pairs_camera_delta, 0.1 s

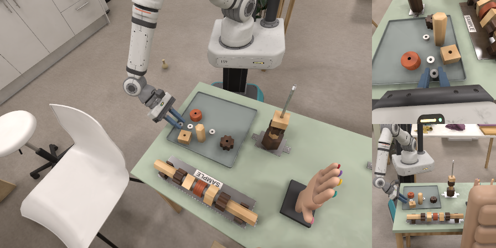R -24 -3 784, 72 63 31, -48 76 -44, 21. Camera 656, -14 -56 -82

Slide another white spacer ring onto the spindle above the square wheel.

position x=+0 y=-7 z=-12 rotation rx=+0.1 ry=+0.0 rz=+0.0 grip=-21
